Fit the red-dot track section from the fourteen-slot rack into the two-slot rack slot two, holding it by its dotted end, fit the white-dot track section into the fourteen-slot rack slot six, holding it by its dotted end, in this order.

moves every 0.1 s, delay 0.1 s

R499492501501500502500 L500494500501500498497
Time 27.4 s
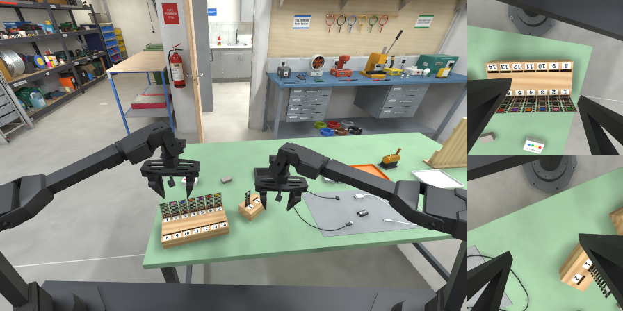C534 R536628363501600499400501502066 L459611359499600499400499502066

R501492501502499502500 L500494501502501498500
R505491502503496502500 L500495503504504496496
R509491503503492503500 L502497508507508494500
R514490504504487504500 L504500513509512492497
R517488506505482505500 L505500517512516490500
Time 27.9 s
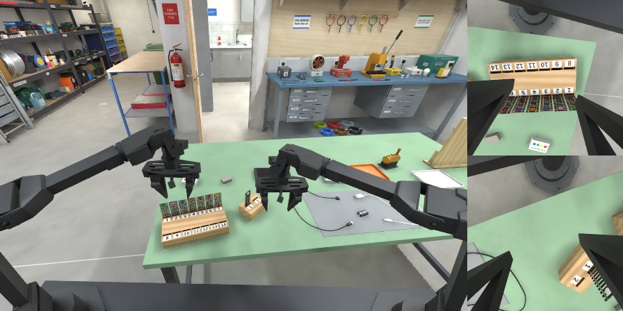C534 R537629363502600499400502495066 L460612360501600502400501508058

R519489506506479505500 L506502520513518489497
R520490507506477505500 L507502521514519488500
R521491507506477504500 L508502521514519488500
R521491507506477504500 L509502520514519488500
R521491506506477505500 L509501520513519488495
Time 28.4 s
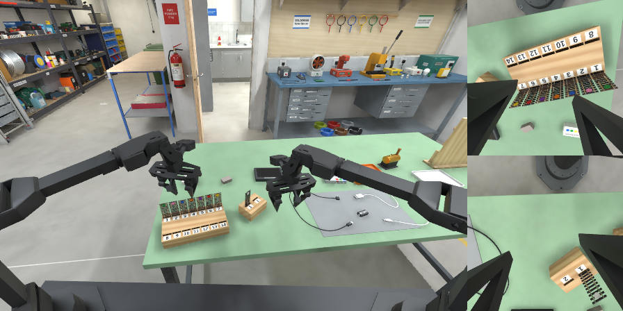C534 R544630365498600503407499464066 L463617368515598514407509536055

R520491505506477505500 L510501520513519487500
R520491506505477505500 L509501520513519487497
R520491506505477505500 L509503520513518488500
R520492506505477505500 L510506520513518488497
R520492507506477505500 L510507520512518489500
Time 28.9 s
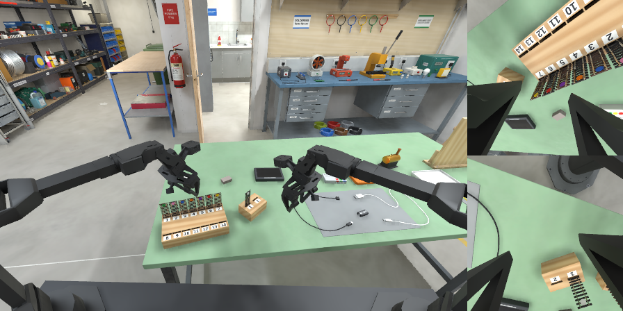C534 R552630368493600506425498434066 L468623376533592522423513563044

R519492507506477505500 L510507521512519488500
R519492506506478504500 L510508521512518489500
R518492505505480504500 L510510521512518489495
R515492504505484504500 L511509520511518489500
R512492504504488504500 L511509520511518488497
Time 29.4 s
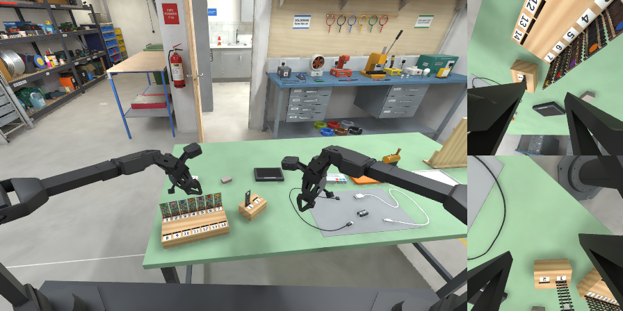C534 R560631370487599507451500413066 L472628383552582524447509585039

R507491503504493503500 L512507521510517488500
R504491502503496503500 L512504522511516488497
L510501519509513490500
L508498515507510491500
R500490500 L506494511505506493500
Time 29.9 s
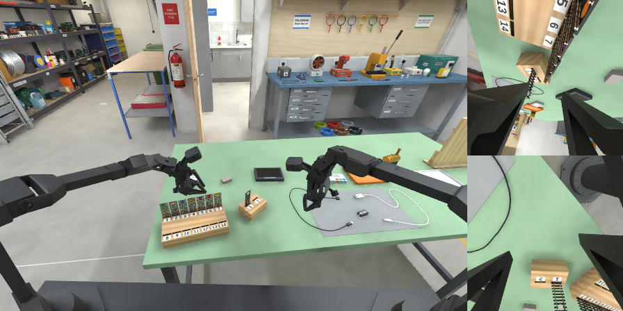C534 R562631371485599507459500409066 L476633390568571519472501596033

hold
hold
hold
L502492503501500498500
L503497501
L504502499501500499500
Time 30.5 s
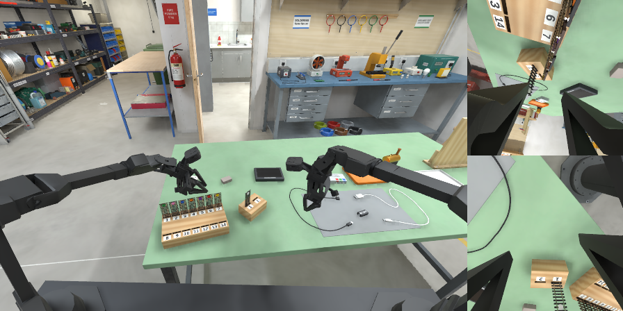C534 R562631371485599507459500409066 L477633391571568517476500597033

L506509499
L508515498502498500497
L509519499
L508520500
L507520501
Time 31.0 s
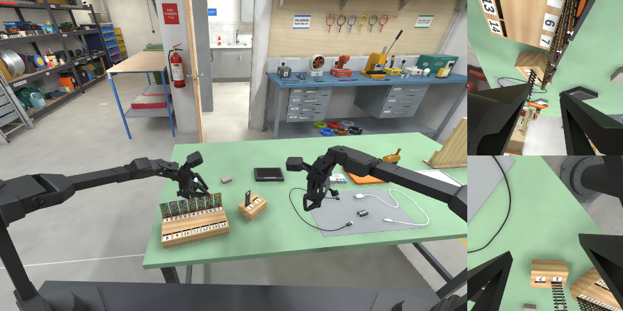C534 R562631371485599507459500409066 L478638391570568519475499597030

L505518502501499499496
L504514501
L504508501
hold
hold
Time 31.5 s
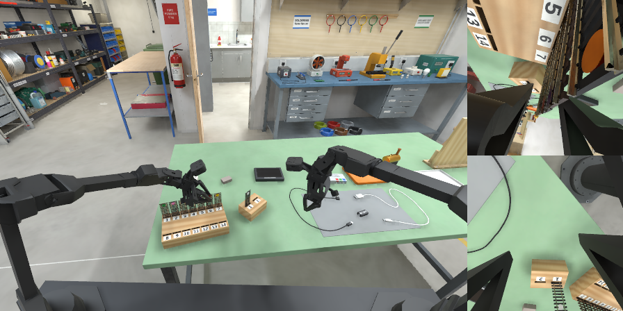C534 R562631371485599507459500409066 L480646391570568520475498597026

L502497500
hold
L502496500501500499490
L502491500503500499500
L501487500504500499484
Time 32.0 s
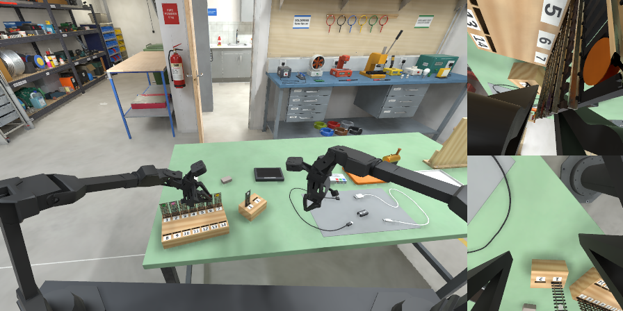C534 R562631371485599507459500409066 L480647392570568520475498597016

L501485500
L501485499504500498500
hold
L502484500
L503480500
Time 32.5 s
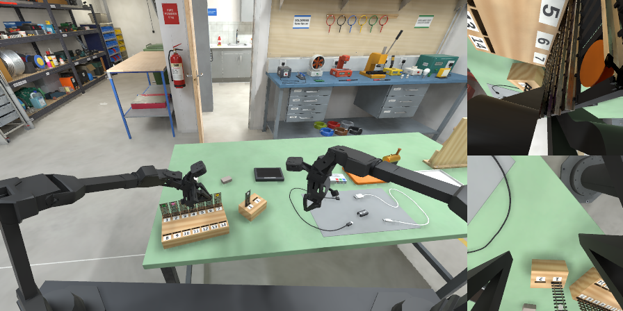C534 R562631371485599507459500409066 L480647392570568521474497597004

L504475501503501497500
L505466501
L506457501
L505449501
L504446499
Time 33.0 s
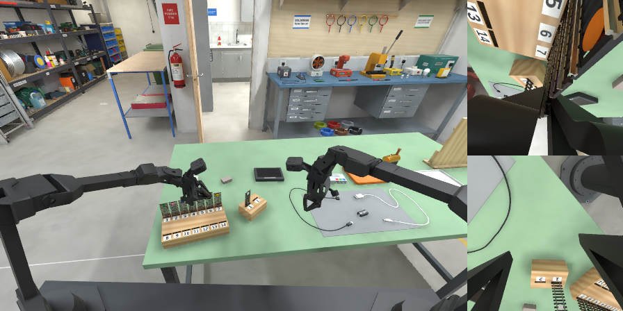C534 R563631371485599507459500409066 L480643392570568520475497597004

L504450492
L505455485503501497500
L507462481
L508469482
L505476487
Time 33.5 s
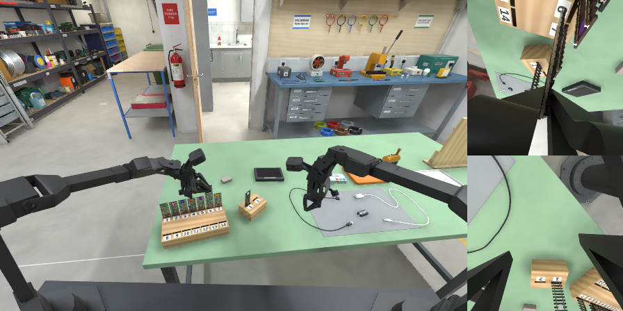C534 R563631371485599507459500409066 L481632388571568520475497597004

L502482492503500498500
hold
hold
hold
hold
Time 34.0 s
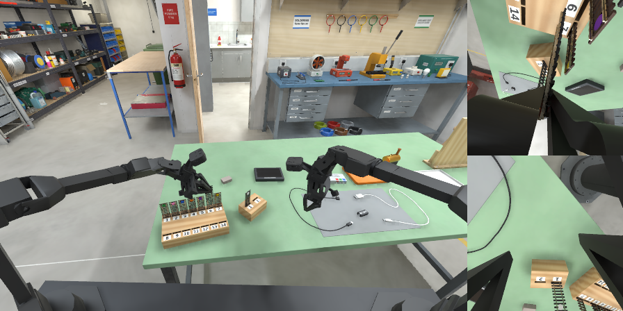C534 R563631371485599507459500409066 L482631386571568520475497597004

hold
hold
hold
hold
hold
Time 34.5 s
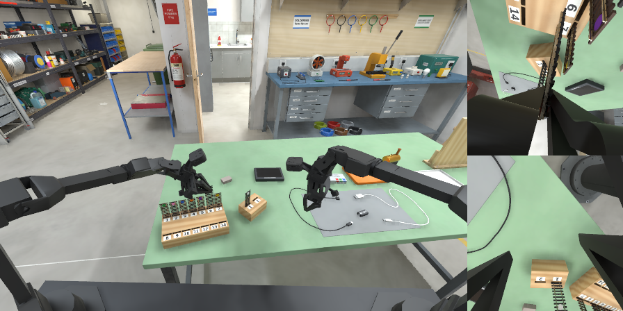C534 R563631371485599507459500409066 L482631386571568520475497597004

hold
hold
L510486501502498498500
L520487502502496497500
L537486501503493496500
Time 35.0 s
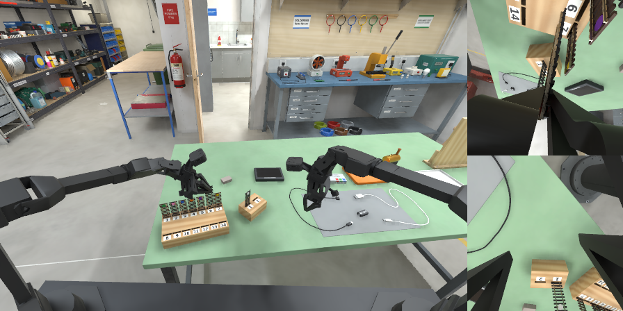C534 R563631371485599507459500409066 L482630386570568521474498596004

L550488500503492496500
L560487498503490496500
L564486498504490496500
L565486499505490496500
L563486502505490496500
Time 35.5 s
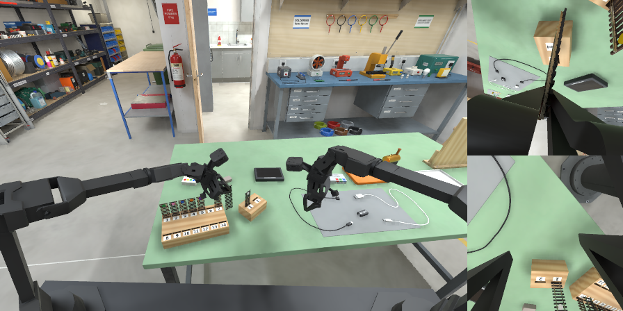C534 R563631371485599507459500409066 L502629385569566531459500591004

L558487511505490497500
L552488521505490497500
L546488531504489498500
L540487538504489498500
L527487541503488498500
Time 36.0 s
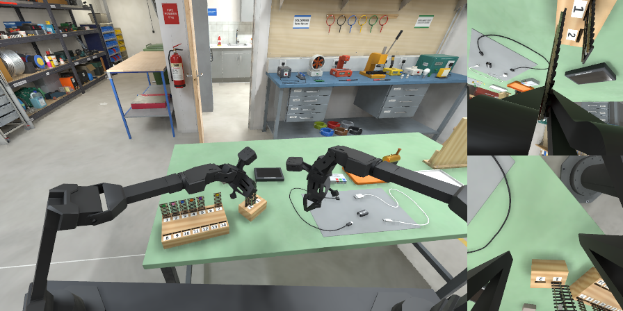C534 R563631371485599507459500409066 L524629391564564543445499584004

L514487540504489498500
L502482532504491497500
L494476524504494496500
L493475516
L495478509503498496500
